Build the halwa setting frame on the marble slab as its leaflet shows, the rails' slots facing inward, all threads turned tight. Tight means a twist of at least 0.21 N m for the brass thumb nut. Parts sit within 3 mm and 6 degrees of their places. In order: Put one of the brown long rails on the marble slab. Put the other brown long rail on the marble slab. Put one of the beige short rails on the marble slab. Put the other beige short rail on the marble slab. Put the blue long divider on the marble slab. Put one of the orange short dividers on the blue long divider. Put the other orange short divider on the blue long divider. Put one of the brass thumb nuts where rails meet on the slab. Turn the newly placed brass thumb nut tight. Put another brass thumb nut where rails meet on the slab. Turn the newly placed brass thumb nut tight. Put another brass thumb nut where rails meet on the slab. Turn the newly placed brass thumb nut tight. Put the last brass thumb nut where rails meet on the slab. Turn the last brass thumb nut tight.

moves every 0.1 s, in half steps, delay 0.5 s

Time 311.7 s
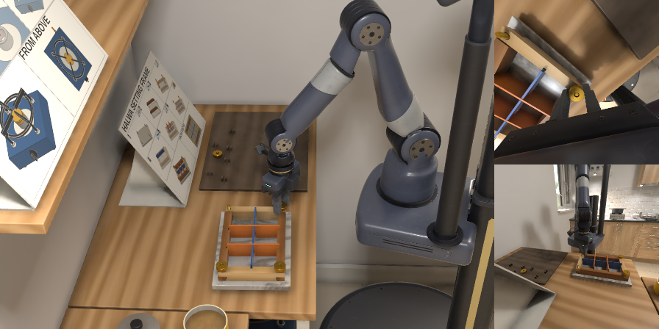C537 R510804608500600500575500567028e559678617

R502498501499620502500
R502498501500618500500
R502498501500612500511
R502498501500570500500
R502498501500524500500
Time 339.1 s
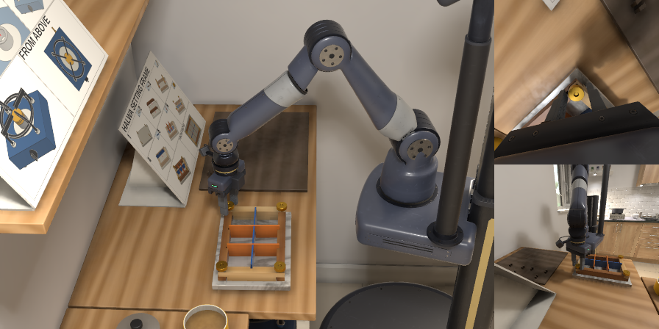C537 R476804609501600499529500596039e539690618

R502500501500382500500
R502500501500382500500
R502498501500380500500
R502498501500380500500
R502498501500382500500
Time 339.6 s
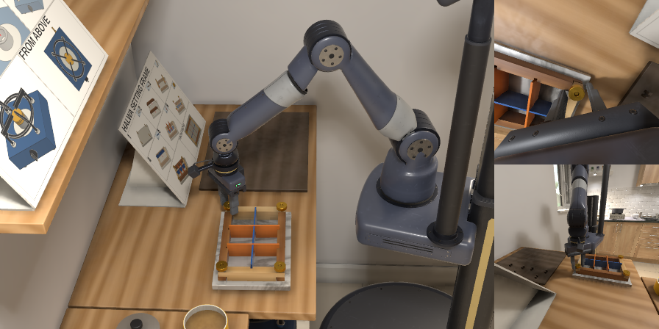C537 R476804609501600500427501568039e539690617

R502498501498382499500
R502498501498382499500
R502498501499380502500
R503498502499390502461
R503498502500432500500
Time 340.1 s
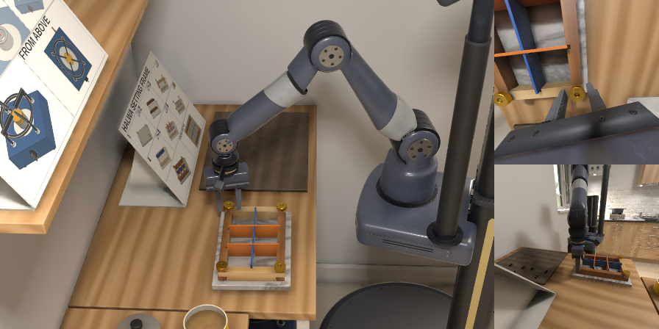C537 R476804609501600500407501464039e539690617

R502500501500476500500
hold
R502500501500510500500
R502500501500550500500
R502500501500594500500
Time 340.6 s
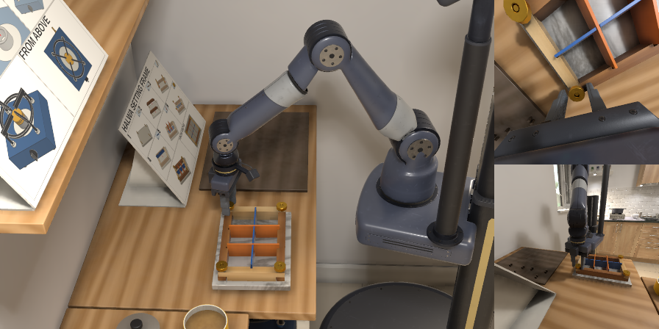C537 R476804609501600500485500401034e539690617

R501500503500614500500
R502500504500618500500
R502498504500618500500
R502498504500620500500
R502498504500620500500
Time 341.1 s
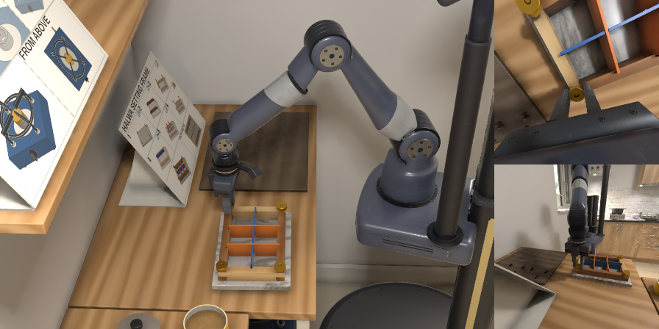C537 R476804609501600500464500407028e539690617

R502498504500618500500
R505498503500618500500
R505498503501620498500
R505498503501620498500
R505498503501618498500
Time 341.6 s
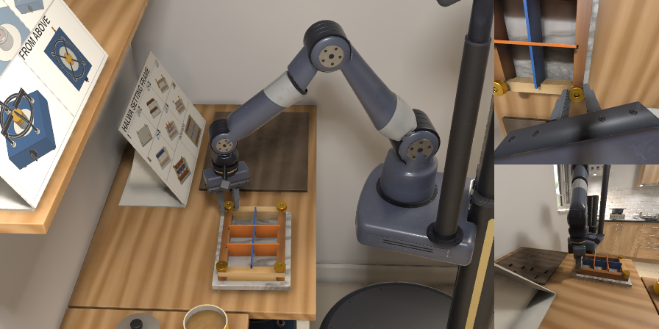C537 R475804609501600499400501491028e539690617

R505498503501618498500
R505498503500618500500
R506498502500620500500
R506498502501618498500
R506498502501616498500
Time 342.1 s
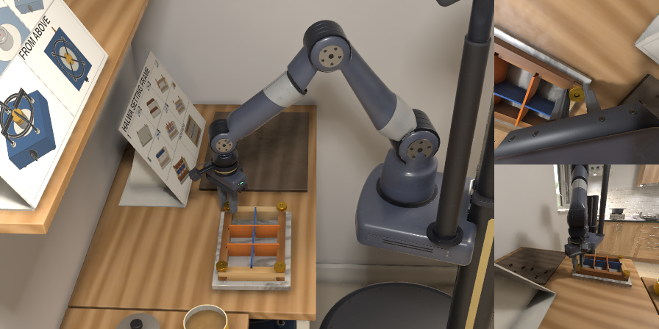C537 R475804609501600499449501586028e538690617

R506498502500618500500
R504498501500620500500
R504498501500618500500
R504498501500618500500
R504498501500618500500
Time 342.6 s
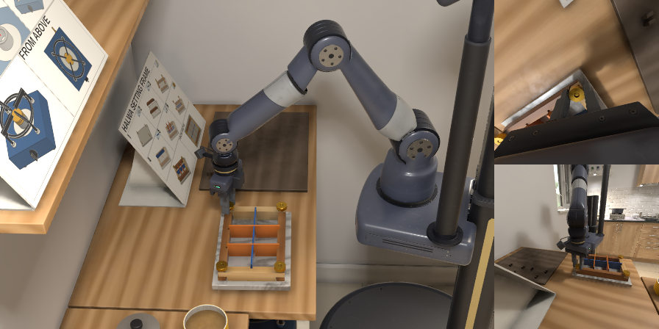C537 R475804609500600499555500584028e538690618

R504498501500618500500
R503498499500618500500
R503498499500620500500
R503498499500612500511
R502496501500568500500
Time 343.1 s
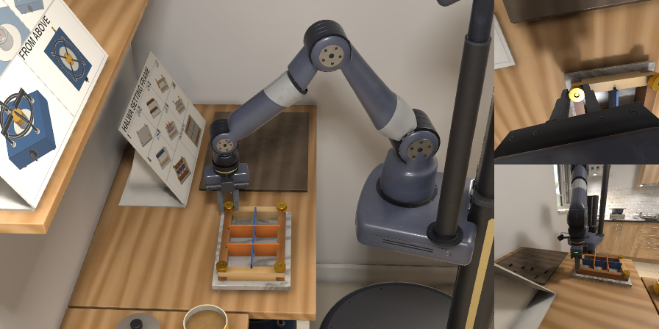C537 R475804609500600500599500486028e539690618

R502496501500526500500
hold
hold
hold
R502500501500452500500
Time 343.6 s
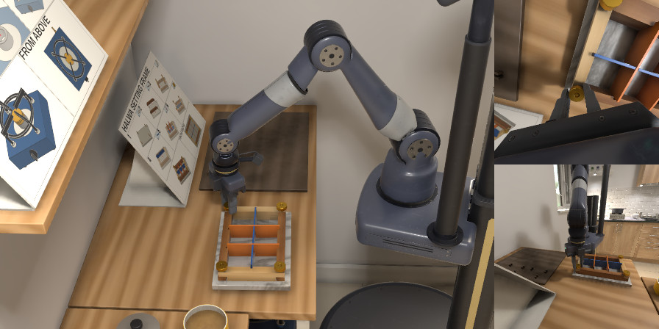C537 R476804609500600500537500407036e539690617

R502500501500404500500
R502498501500386500500
R502498501498388499500
R503498502498388499500
R503498502499388502500
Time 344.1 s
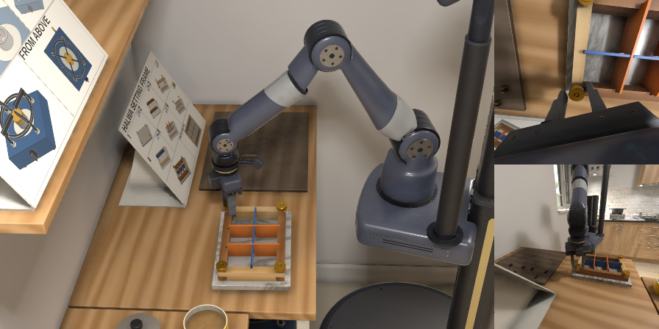C537 R476804609500600500546500411039e539690617

R502498501499386502500
R502500501500386500500
R502500501500388500500
R502498501500386500500
R502498501500388500500
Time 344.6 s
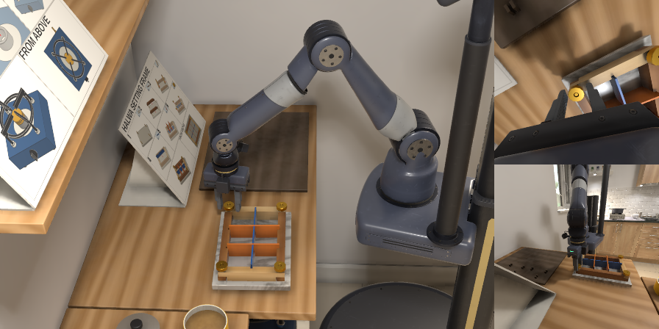C537 R476804609500600499600500497039e539690617

R502498501500386500500
R502498501500388500500
R502498501500386500500
R502498501500388500500
R503500502500386500500
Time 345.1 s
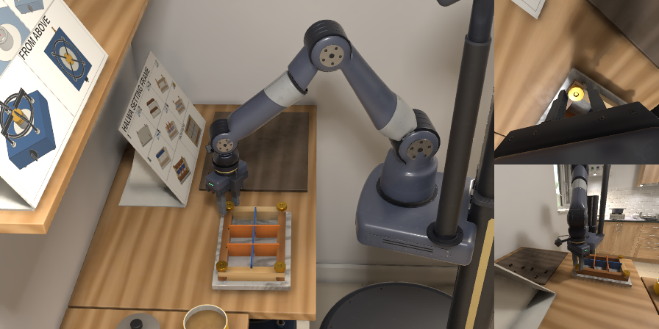C537 R476804609500600499550500587039e539690617

R503500502500386500500
R502498501500394500461
R502498501500434500500
hold
hold
